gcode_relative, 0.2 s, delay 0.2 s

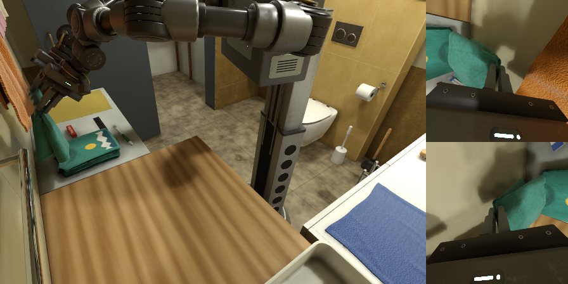R 818 -81 1154, 70 36 -62, -59 -21 -78, 7. L 770 57 1155, 77 16 -62, 59 21 78, 7. Base. Camera 498 802 1513, -25 -75 -62, -95 32 0

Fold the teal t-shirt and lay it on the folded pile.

T1 G91 G1 X0.0 Y0.0 Z0.0 A0.0 B0.0 C0.0 S6.6
T2 G91 G1 X0.0 Y0.0 Z0.0 A0.0 B0.0 C0.0 S6.8
